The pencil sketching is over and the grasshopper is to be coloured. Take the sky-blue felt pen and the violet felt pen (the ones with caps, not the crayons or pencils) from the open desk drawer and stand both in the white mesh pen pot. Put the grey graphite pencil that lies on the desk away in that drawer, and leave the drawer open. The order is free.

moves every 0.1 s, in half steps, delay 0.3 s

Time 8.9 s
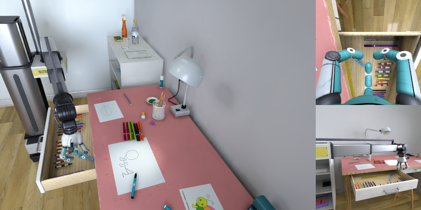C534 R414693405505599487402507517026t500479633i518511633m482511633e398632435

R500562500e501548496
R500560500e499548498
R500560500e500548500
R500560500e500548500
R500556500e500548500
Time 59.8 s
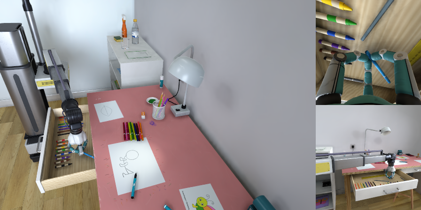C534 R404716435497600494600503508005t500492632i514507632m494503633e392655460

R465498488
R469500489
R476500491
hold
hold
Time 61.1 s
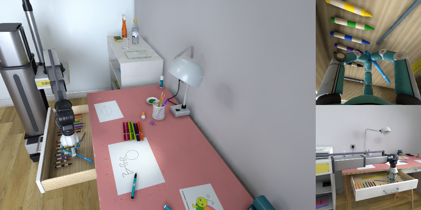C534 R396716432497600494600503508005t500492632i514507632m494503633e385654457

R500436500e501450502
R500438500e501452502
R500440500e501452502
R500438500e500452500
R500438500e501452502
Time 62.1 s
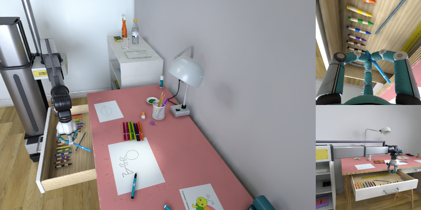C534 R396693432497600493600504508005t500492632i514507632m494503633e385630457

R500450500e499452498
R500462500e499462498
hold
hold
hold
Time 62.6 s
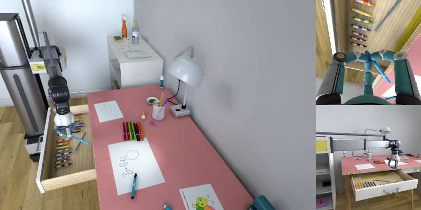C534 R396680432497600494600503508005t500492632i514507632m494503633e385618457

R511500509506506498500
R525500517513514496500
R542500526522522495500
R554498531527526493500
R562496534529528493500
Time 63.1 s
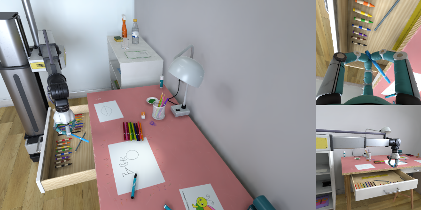C534 R397679433498600496600502505005t500492632i514507632m494503633e386618456

R562492536530528494500
R566488540530528494500
R566486540530530496500
R568482541530530496500
R571480542531528498500
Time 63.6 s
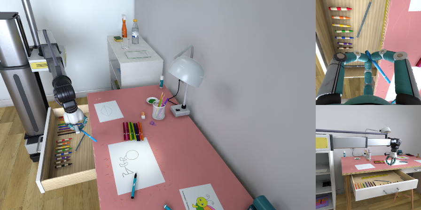C534 R411678442504598519598500483005t500492632i514507632m494503633e396618451

R574476545531528498500
R574474545532528500500
R576472547532528500500
R579470548532528500500
R579468550532528500500
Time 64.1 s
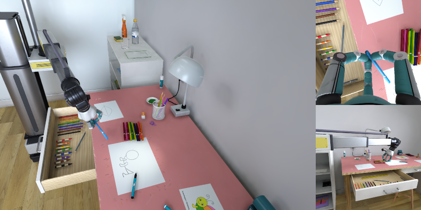C534 R429673454513590542591506459005t500492632i514507632m494503633e408618448

R579466550530526503500
R582466551530526503500
R584464550530528503500
R580462552530528503500
R580462552530528503500
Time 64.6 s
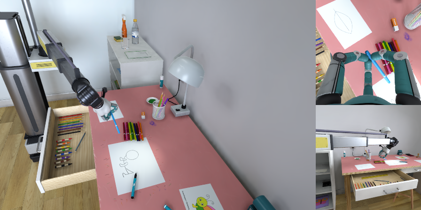C534 R449665467522577560579522443005t500492632i514507632m494503633e420618450

R579462550530528503500
R579460548531528505500
R578460550531526505500
R575458549530528503500
R573458548530528503500
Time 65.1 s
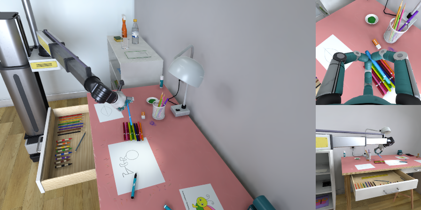C534 R469655480536561571563540433005t500492632i514507632m494503633e431618456

R572456546531528505500
R569456545533526504500
R567454545533526504500
R564454542532526502500
R564456540532526502500
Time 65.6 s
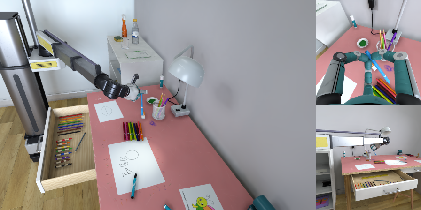C534 R488645492550544574544561434005t500492632i514507632m494503633e440618465

R559458539532524502500
R552462536530520503500
R540468527524516503500
R529478518517512501500
R514486510511506501500
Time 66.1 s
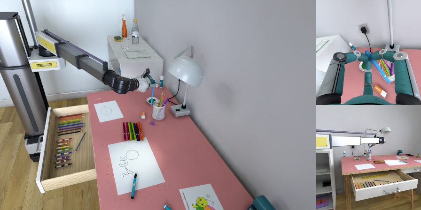C534 R504634503565526572529579446005t500492632i514507632m494503633e446618476

hold
hold
R500500500
hold
hold
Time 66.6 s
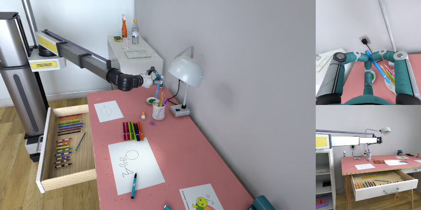C534 R509629507569519570524585453005t500492632i514507632m494503633e448618480

R500504500
R500514500e498514501
R500530500e498530501
R500544500e498542501
R500558500e499548503
R500562500e499548503
R500560500e499548503
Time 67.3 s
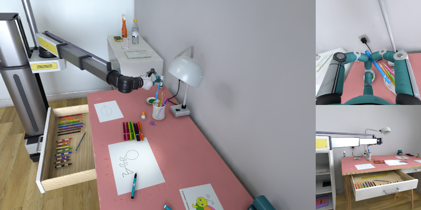C534 R509635507569519570524585453005t500492632i514507632m494503633e448623480

R500556500501500497500e499548503
R500552500e499548503
R500552500e499548503
R500552500e499548503
R500548500e498548501
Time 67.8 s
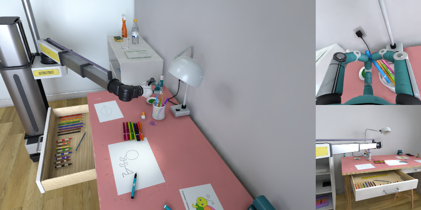C534 R509648506569521570523585452005t500492632i514507632m494503633e448636480

R498538501e498546501
R498522501e498528501
hold
hold
hold
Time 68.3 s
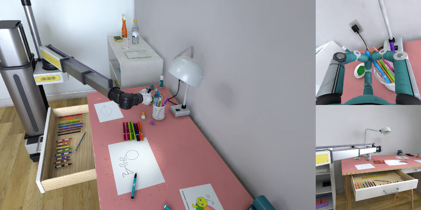C534 R509658506569519570524585453005t500492632i514507632m494503633e447647480

hold
Rt500503498
Rt500501498i496498497m503499497
Rt500495500i499500499m496503499
Rt500490501i503502500m490506500
Rt500489502i504503501m489507501
Rt500492501m491506501
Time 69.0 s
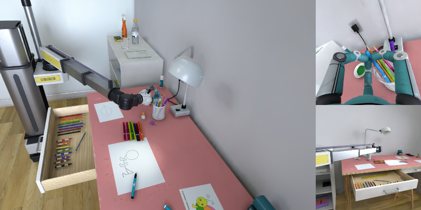C534 R509658507569519570524585453006t500490632i514508632m493503632e448647480

Ri502501500m496503500
Rt500499499
hold
hold
hold
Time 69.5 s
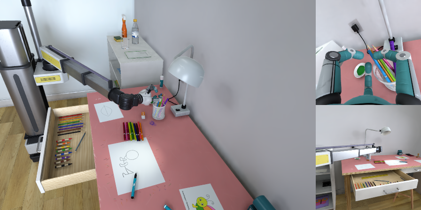C534 R509658507569519570524585453024t500480632i517510632m483510632e447647480

R500498500
R500490500e500490500
R500476500e500476500
R500460500e500462500
R500448500e498454501
R500438500e498452501
R500438500e498452501
R500444500e498452501
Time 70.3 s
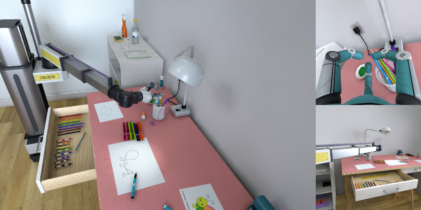C534 R509651506569519570524585453024t500480632i517510632m483510632e448640479

R500448500e498452501
R500448500e498452501
R500446500e498452501
R500446500e498452501
R500448500e499452503
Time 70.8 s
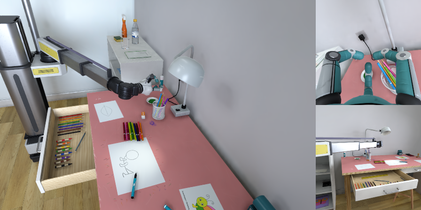C534 R509638506569517570525585454024t500480632i517510632m483510632e447627479

R500452500e499452503
R501462502e501456502
R501478502e501472502
hold
hold
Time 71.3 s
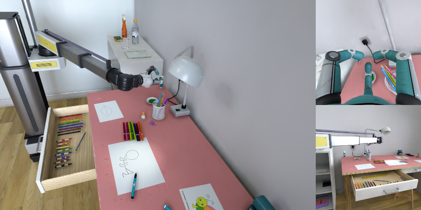C534 R509627506569519570524585453024t500480632i517510632m483510632e448615479

hold
hold
hold
hold
hold
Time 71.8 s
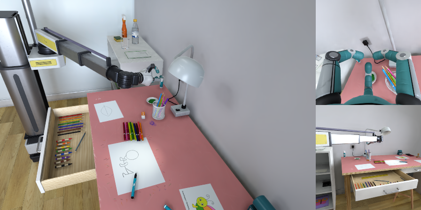C534 R509626507569519570524585453024t500480632i517510632m483510632e448614480

hold
hold
hold
hold
hold
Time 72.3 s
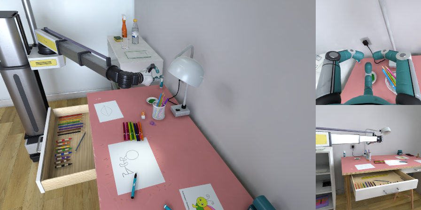C534 R509626507569519570524585453024t500480632i517510632m483510632e448614480

done
